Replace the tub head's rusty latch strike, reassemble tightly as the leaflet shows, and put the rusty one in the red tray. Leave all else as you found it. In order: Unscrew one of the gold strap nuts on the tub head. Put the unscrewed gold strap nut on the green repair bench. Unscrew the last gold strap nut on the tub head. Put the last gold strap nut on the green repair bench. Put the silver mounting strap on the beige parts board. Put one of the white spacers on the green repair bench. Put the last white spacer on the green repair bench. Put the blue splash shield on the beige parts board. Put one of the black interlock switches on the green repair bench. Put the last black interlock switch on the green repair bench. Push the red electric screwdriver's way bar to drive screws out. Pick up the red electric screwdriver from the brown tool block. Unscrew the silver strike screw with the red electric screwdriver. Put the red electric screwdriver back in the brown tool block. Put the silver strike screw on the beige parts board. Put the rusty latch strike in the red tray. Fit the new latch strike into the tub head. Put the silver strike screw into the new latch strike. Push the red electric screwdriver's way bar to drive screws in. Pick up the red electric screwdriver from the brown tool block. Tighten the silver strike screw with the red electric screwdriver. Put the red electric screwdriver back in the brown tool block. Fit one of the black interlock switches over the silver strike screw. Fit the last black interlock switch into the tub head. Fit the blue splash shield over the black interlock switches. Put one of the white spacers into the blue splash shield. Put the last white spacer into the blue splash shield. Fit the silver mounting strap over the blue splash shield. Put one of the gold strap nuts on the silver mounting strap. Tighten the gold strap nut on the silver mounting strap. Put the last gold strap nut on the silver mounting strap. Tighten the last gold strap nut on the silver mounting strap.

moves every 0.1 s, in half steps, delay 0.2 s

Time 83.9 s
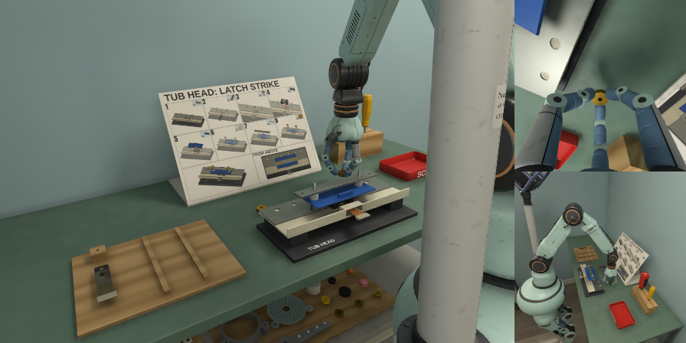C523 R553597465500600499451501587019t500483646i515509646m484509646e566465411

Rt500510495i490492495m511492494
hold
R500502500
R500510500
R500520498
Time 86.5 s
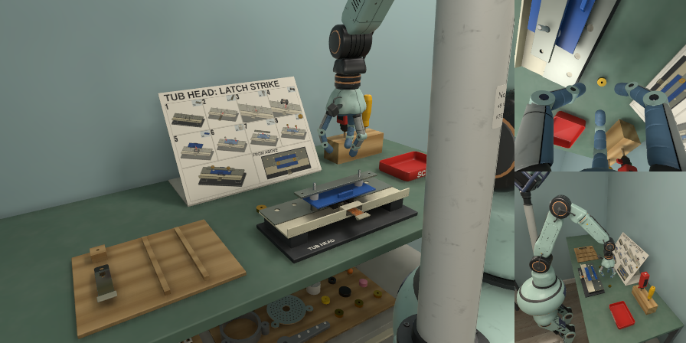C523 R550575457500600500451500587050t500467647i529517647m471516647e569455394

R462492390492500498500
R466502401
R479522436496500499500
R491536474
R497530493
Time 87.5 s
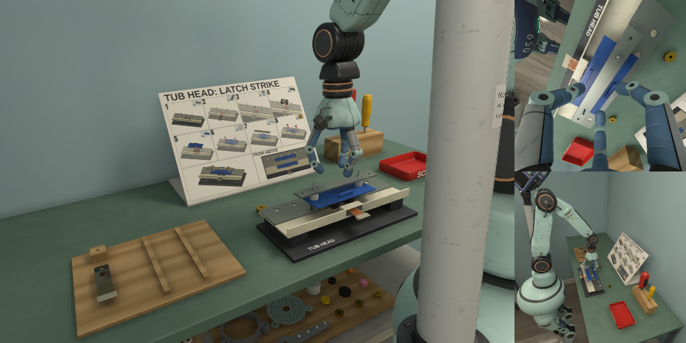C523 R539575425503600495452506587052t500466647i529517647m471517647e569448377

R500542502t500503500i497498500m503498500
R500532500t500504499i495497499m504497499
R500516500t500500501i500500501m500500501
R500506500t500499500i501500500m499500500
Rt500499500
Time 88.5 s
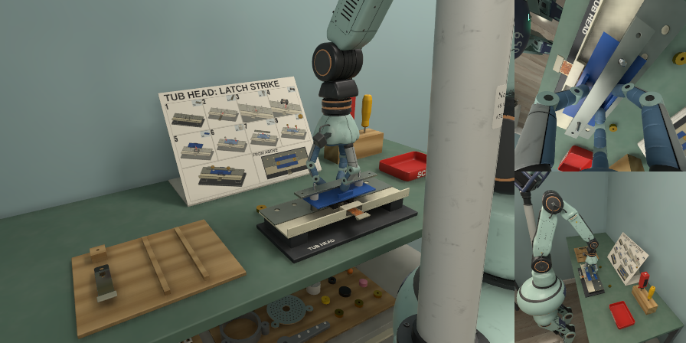C523 R539584425503600495452506587036t500474647i522513647m477513647e565451384

Rt500508496i493494495m508495496
Rt500512496i492494494m511493496
Rm508494496
Rm506494497
Rt500510496
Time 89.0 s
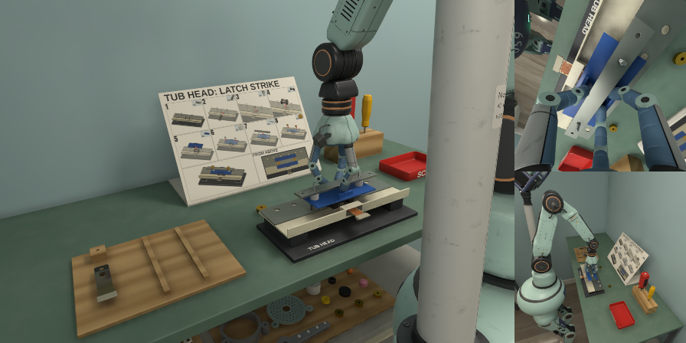C523 R539584425503600495452506587028t500474647i516512646m483512645e565451384

hold
R500496500
R500486500
R500476500
R500470500
R498466500
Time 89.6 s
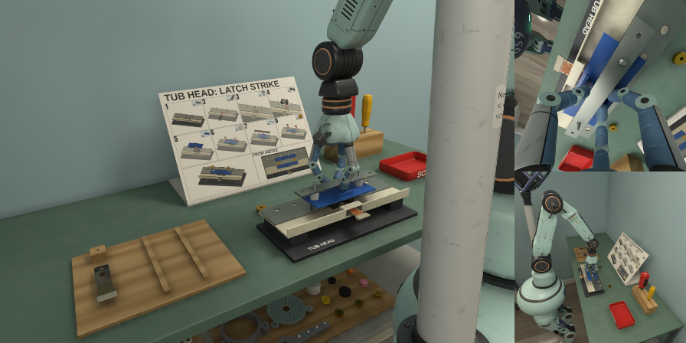C523 R539583425503600495452506587026t500475647i514512645m485512645e566451383

R484460497
R465458493
R427472489
R395492484
R379502481
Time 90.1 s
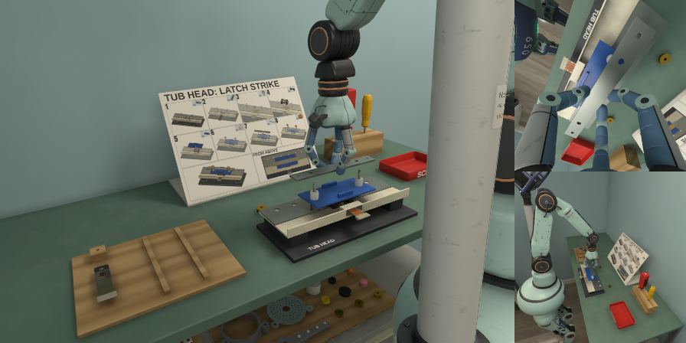C523 R536573424503600495452506587026t500475647i514512645m485512645e569448376

R377502481
R377500481
R377502481
R379502481
R377502481
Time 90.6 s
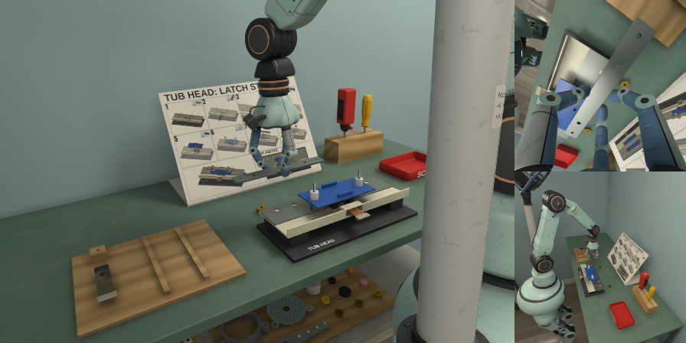C523 R504572420504600495452506587026t500475647i514512645m485512645e555453381

R375502480
R377504481i497493497
R377510482
R383520482
R401540483
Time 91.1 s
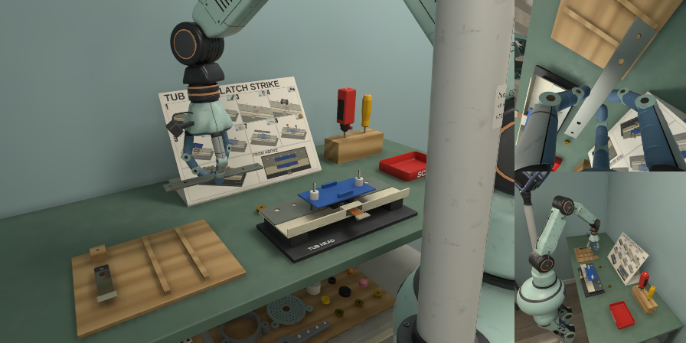C523 R468573414504600495452506588026t500475647i514512645m485512645e531466385

R421560488
R448574493500500502500
R468580497
R485570501
R496552501
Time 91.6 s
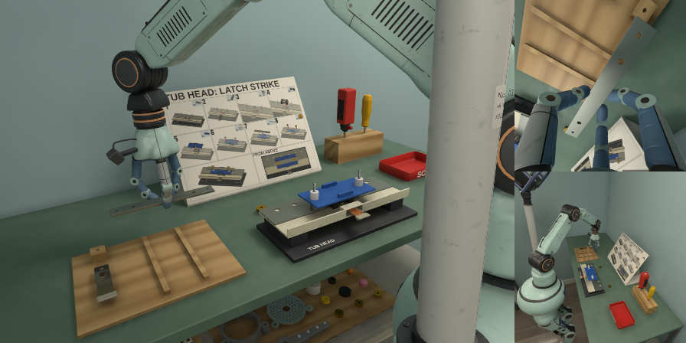C523 R447585410504600495452506587026t500475647i514512644m485512645e517480386

R500528500
hold
hold
hold
R501512506502500500500
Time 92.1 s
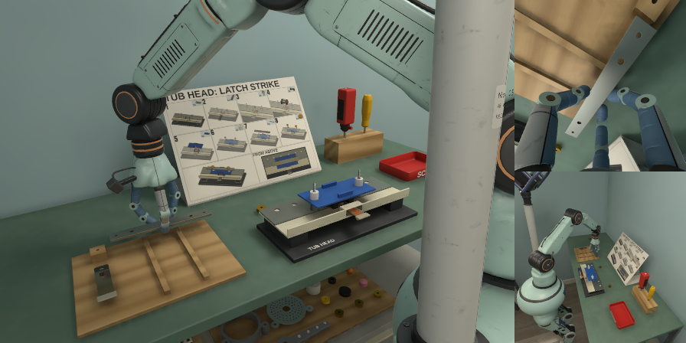C523 R445597410503600495452506587026t500475647i514512644m485512645e512486388

R500522510506502499500
R499524506
R500518502i496494498
R500510500t500506497i500496499m500497499
Rt500499499i508501501m493501501
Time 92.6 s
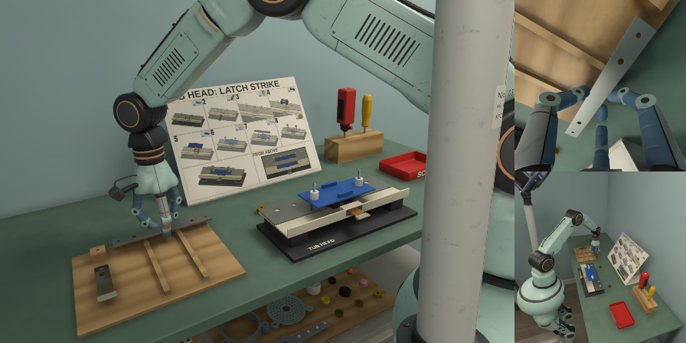C523 R445602412503600498453504588026t500475647i514512644m485512645e511488388

Rt500494500i513504502m488504502
Rt500494500i513504502m487504502
Rt500494500i510503501m490503501
Rt500498500i504501501m496501501
Ri501500500m499500500
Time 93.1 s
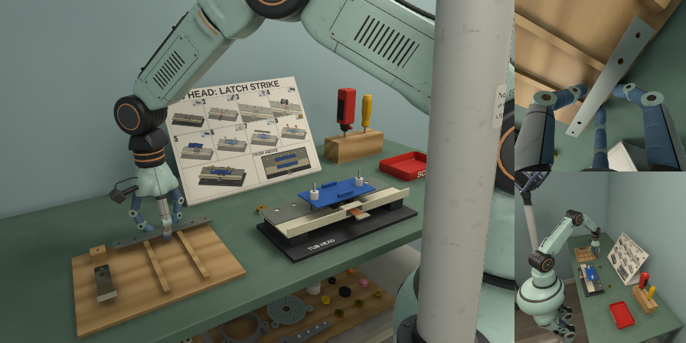C523 R445602412503600498453504588045t500469647i526515646m474515646e510489388

Ri499500500
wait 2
R500478500
R502454500
R506430499
R515416499t500505500i496498500m505498500
R528414502
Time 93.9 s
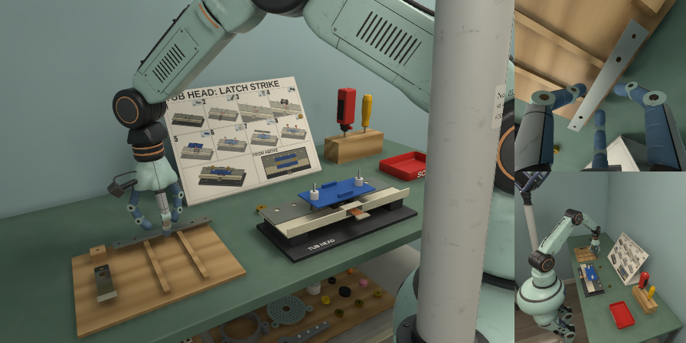C523 R445598412503600498453503588048t500468647i528516647m472516647e512486388

R546422504t500505500i496497500m505498500
R573436505t500501500i499499500m501499500
R595450506500498500500t500505498i494497498m505496498
R609468504502498500500t500502500i498499500m502499500
R617484506t500503499i496498499m504498499
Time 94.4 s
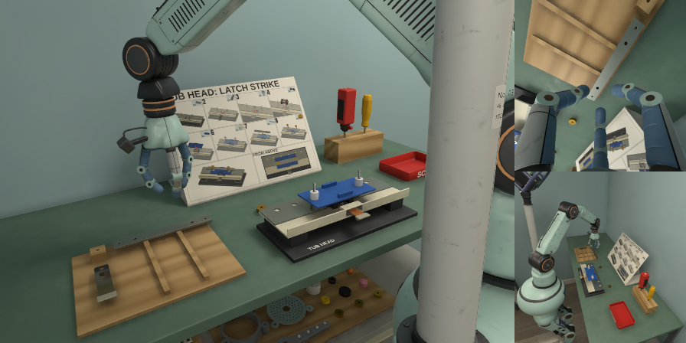C523 R458575412502600498453503588038t500473647i524514647m477514647e530467384

R619492506t500505499i494496498m507496498
R619494507500500500500t500499501i500500501m499500501
R619494507t500498501i502501501
R617494506
R619496507502500498500
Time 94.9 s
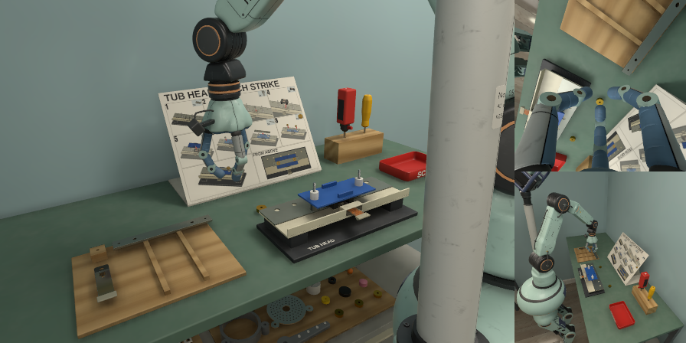C523 R487571414501600499452501588026t500478645i518510645m483510645e548455381

R617496506
R613502507
R597512506500498500500
R560528504
R524536503500500498500
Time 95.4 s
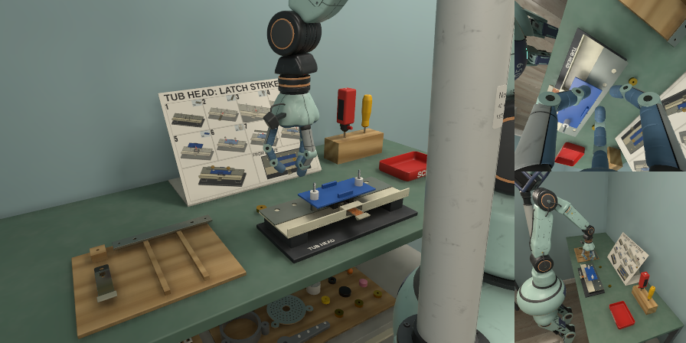C523 R519570416500600500452500588033t500475647i521512646m479512647e567448373

R504526501
R500510500
hold
hold
R500520502t500501500m501500500
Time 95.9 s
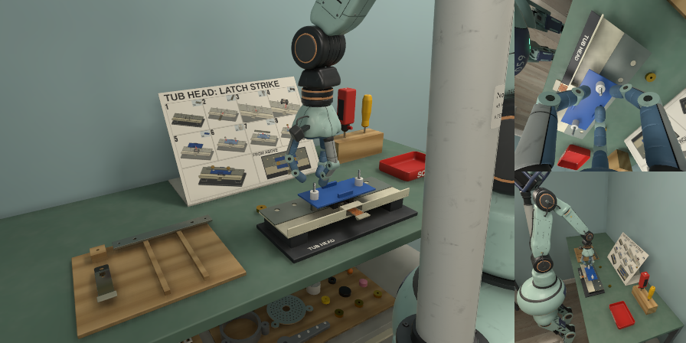C523 R527576416500600500451500587034t500475647i521512646m478512647e568448374

R500540502t500504499i496498499m506497498
R500544502t500503500i498499500m502499500
R500532502502502500500t500503499i496498499m504497498
R500516500t500499500i501500500m499500500
Rt500500501i500500501
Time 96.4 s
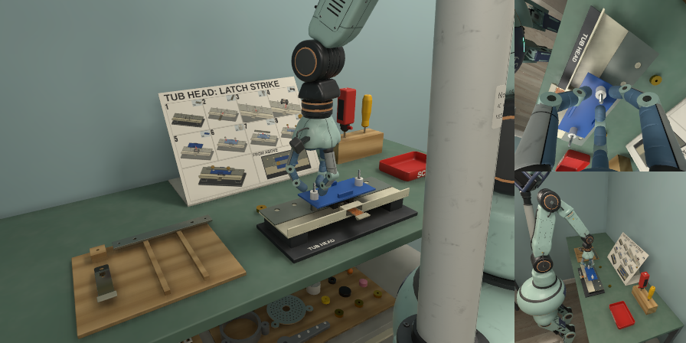C523 R527583416500600499451501587028t500478646i519511646m482511646e563450379

R500500500m499501501
Rt500504501i497498501m503499501
Rt500506500i495497500
Rt500506499i495497499m504498500
Rt500506500i495497500m505497500
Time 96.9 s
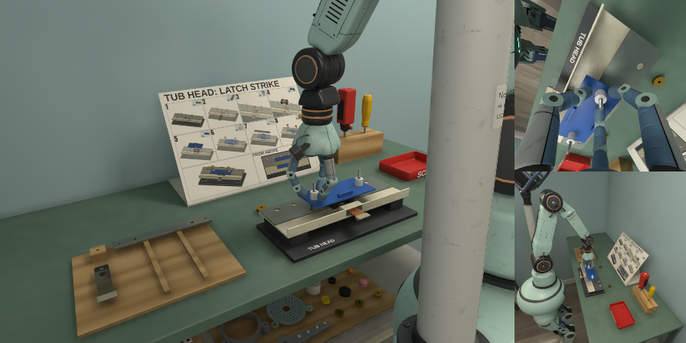C523 R527585416500600500452500588027t500479647i519511647m482510646e562451380

Rt500505500i495497500
Rt500503500m504497500
Rt500499499i500500499
Rt500505498i494497497m505497498
Rt500509496i490494494m509495495
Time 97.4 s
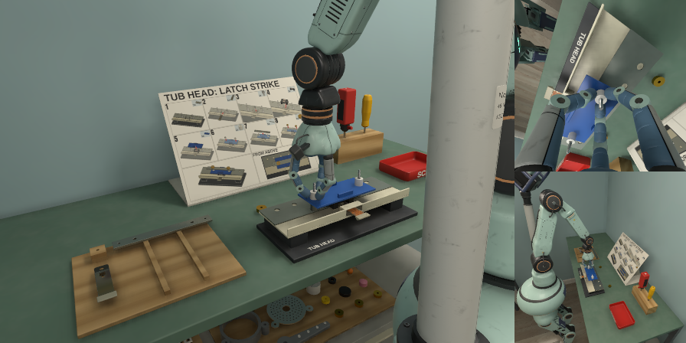C523 R527585416500600500452500588014t500485648i514508648m487508647e562451380

Ri490495495m508496495
Rt500507497
Ri491494496
hold
hold
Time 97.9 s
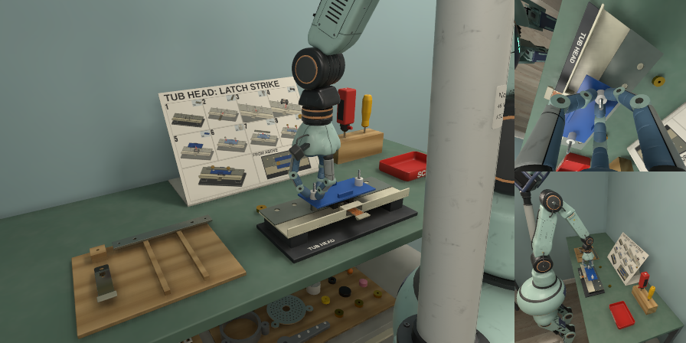C523 R527585416500600500452500588012t500486647i513508647m488507646e562451380

R500488500
R500474500
R500468500
R500470500
R500470500
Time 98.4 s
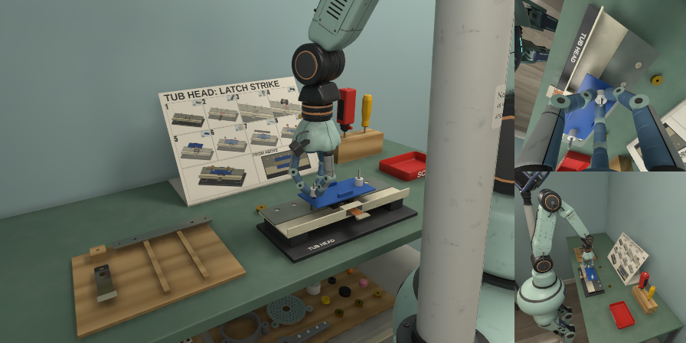C523 R527582416500600500452500588012t500486647i513508647m488507646e564450378

R500468500
R498464502
R487462503
R450474512
R414492523
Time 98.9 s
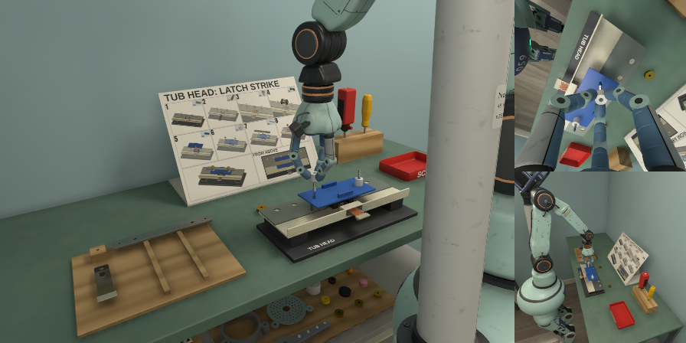C523 R527573416500600501452499588012t500486647i513508647m488507646e569447372

R391506530498498500500
R385514531t500507497i491493495m509497496
R386524529t500508496i490492494m510497495
R392538527t500509496i489492493m511496495
R418554522i488492493
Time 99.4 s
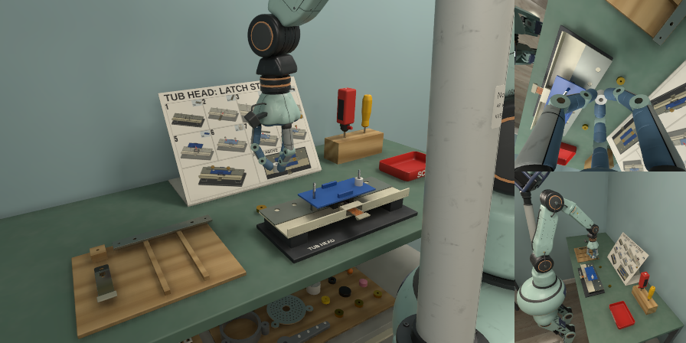C523 R504571422501600500451501587012t500486647i513507647m488507646e557452381

R443568517m510494495
R469578510
R485582503
R496570501
R500552500
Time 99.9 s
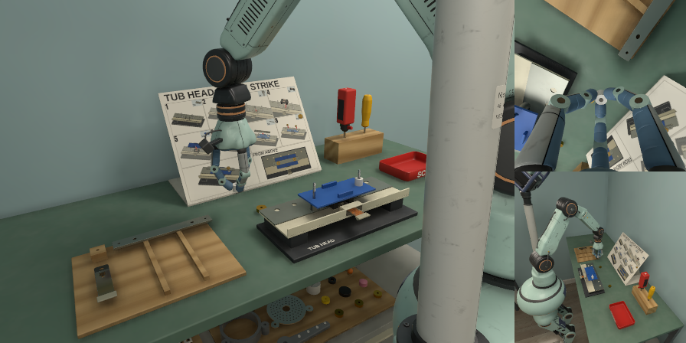C523 R485587427501600500451501587012t500487647i513507647m488507646e538465391

R502530500t500508496i489494494m509496495
Rt500507497i491495495m507497496
hold
R500500500
R500502500t500506497
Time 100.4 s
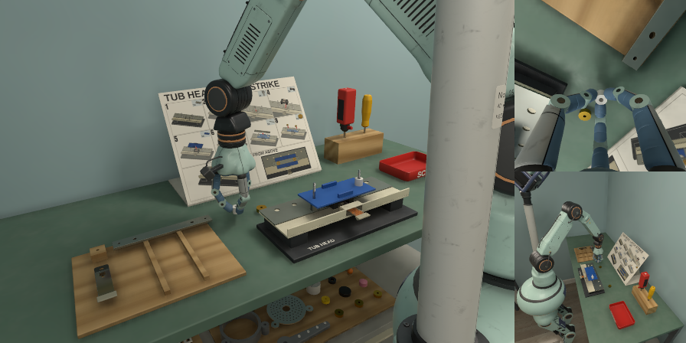C523 R484599427500600500451500587012t500487647i513507647m488507646e532470395

R500512500
R502520498
R502522500
R500518500t500505498i493495497m505497498
R500510500t500502499i498498499m502499499
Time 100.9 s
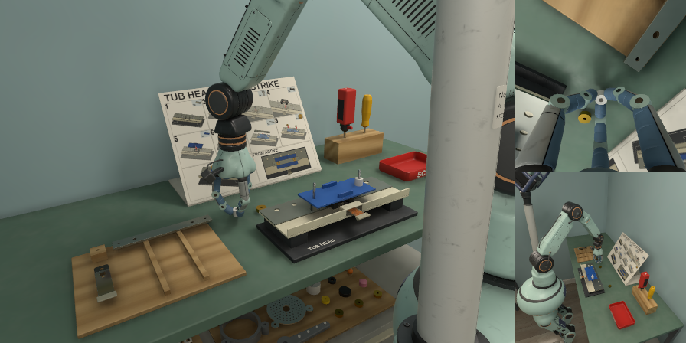C523 R484601427500600500451500587012t500487647i513507647m488507646e531471396

Rt500499500i501501500m499501500
Rt500497500i503502500m497502500
Rt500495500i504502500m496503500
Rt500492500i506503499m494503500
Rt500494500i504502499m496502500
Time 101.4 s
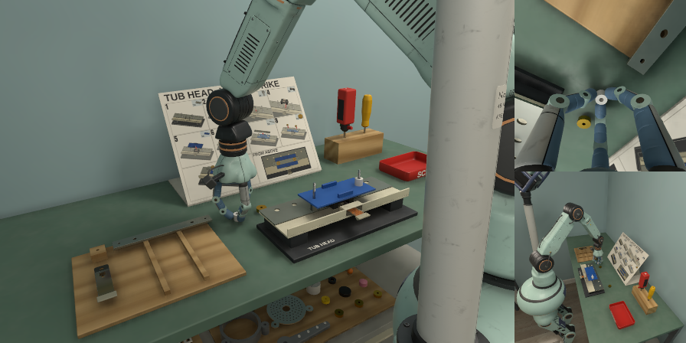C523 R484603427500600500451500587016t500485647i515509647m486508646e530473397

Ri502501500
hold
hold
R500478500
R502452500
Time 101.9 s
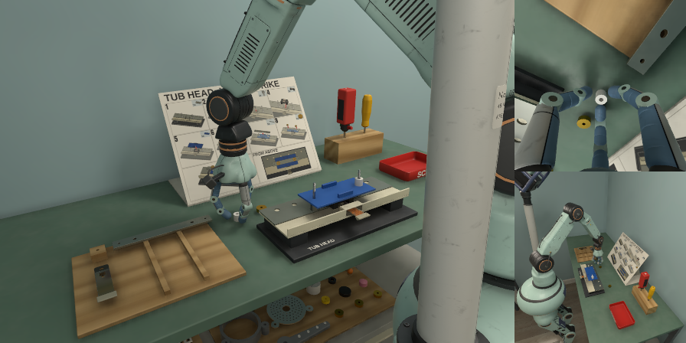C523 R484603427500600500451500587028t500478647i520511647m482511646e531473397

R506430499
R513416499t500497500i502502500m497501500
R528412502
R547420502500500500500
R573434503
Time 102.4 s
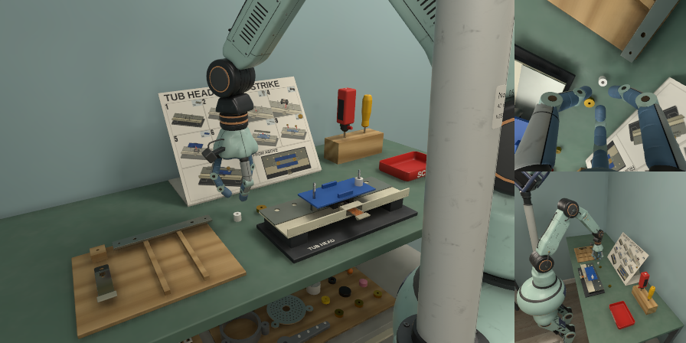C523 R487584428500600500451500587032t500476647i521512647m480512646e541462390

R595448506
R609466506
R617482508
R619490507
R621494507
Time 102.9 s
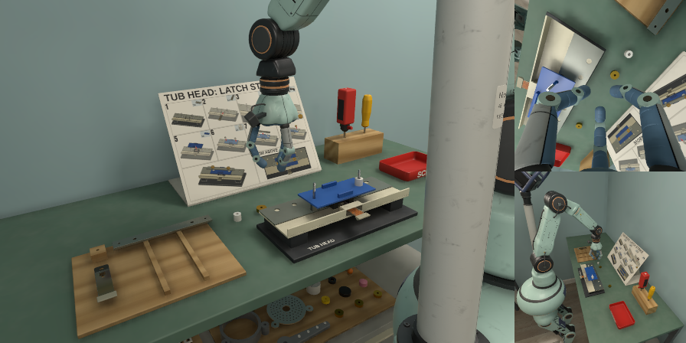C523 R510572429499600500451499587034t500475647i522513647m479512646e557453383

R619494508
R619496508
R613502507
R601510505
R567526504
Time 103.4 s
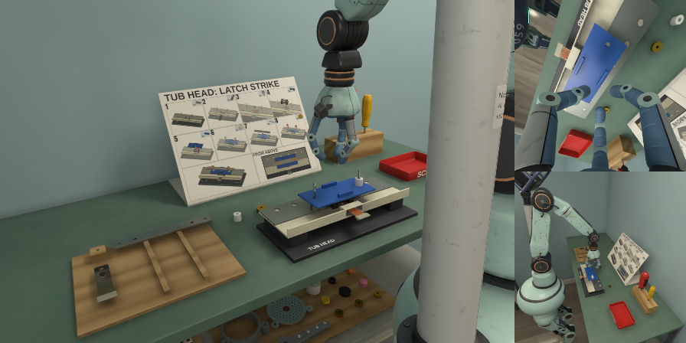C523 R542570431499600500451499587034t500475647i522513647m479512646e571448375

R526538503
R505528503
hold
hold
hold
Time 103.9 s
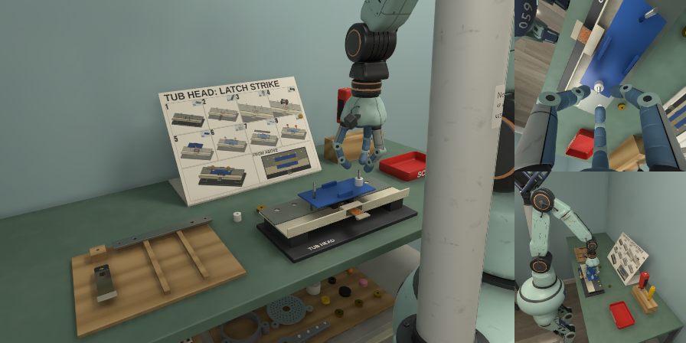C523 R554576432499600500451500587034t500475647i522513647m479512646e573448376

R500522498t500501500i499499500
R500542498500502498500t500504499i494496498m504498499
R500542498t500503500i498498500m502499500
R500532498t500504499i496497498m504498499
R502518498t500499500i501500500m499501500
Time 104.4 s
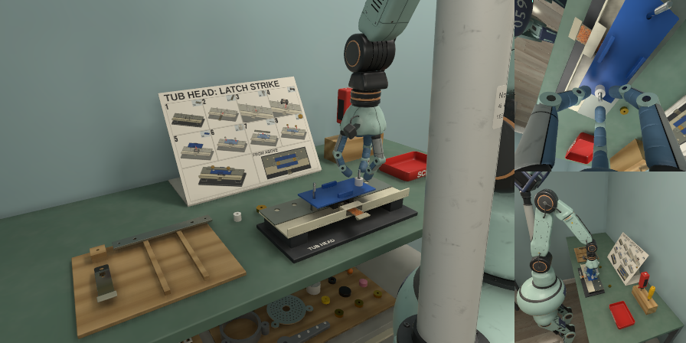C523 R554582431501600500452500588029t500477646i519511646m480511646e572449380

Rt500500501i501501500m500500501
Rt500499501
Rt500505500i497499501m503498501
Rt500506500m505497500
Rt500506499i496498500m505497499
Rt500505500i495497500m505497500
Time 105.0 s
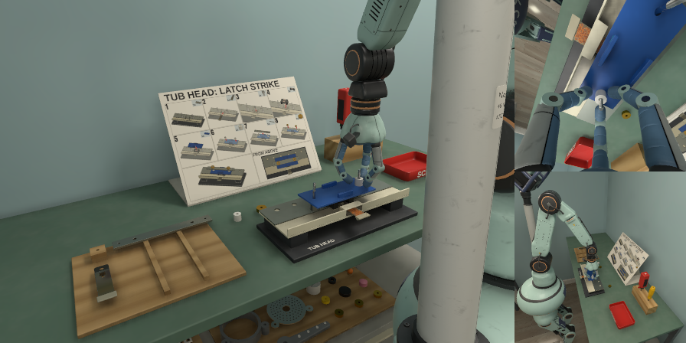C523 R554585431500600500452500588027t500479647i519511646m481511647e570450384

Rt500505500i495497500m505497500
Rt500505500
Rt500501499i498499499m502499499
Rt500504497i494496496m506497496
Rt500507496i489494494m510494494
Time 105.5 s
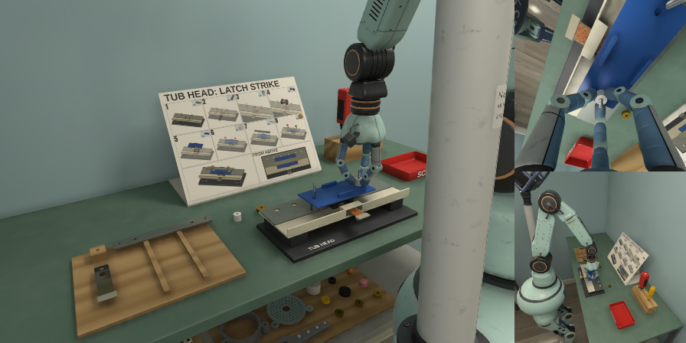C523 R554585431500600500452500588014t500486647i514508648m487508648e570450384

Rt500509495i488493493m512493493
Rt500508496m511494494
hold
hold
R500488500
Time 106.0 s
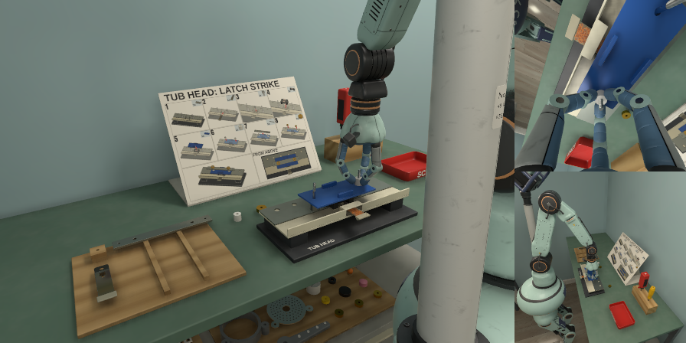C523 R554585431500600500452500588012t500487646i513508646m488507646e570450384

R500474500
R500470500
R500470500
R500470500
R500468500
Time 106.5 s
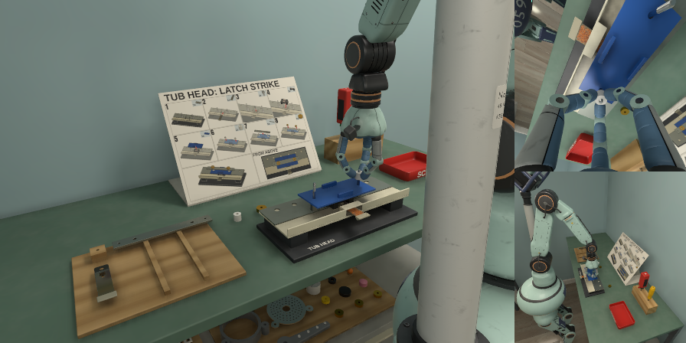C523 R554581431500600500452500588012t500487646i513507646m488507646e572449380

R501464504
R503462513
R514474548
R526492583
R533506607500500500500
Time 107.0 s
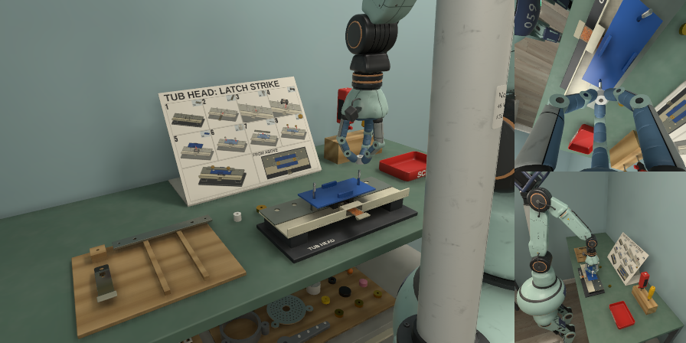C523 R554571432500600500452500588012t500487646i513508646m488507646e575447373

R536514614
R536524614
R531536605502500500500
R526554583
R517570557
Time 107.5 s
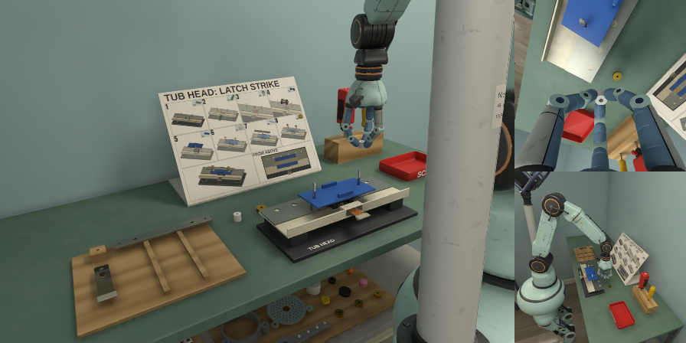C523 R564574462500600499452501588012t500487646i513508646m488507646e573456398

R510580533
R503582515
R501570504i489493494m512496494
R500552500
R498528500
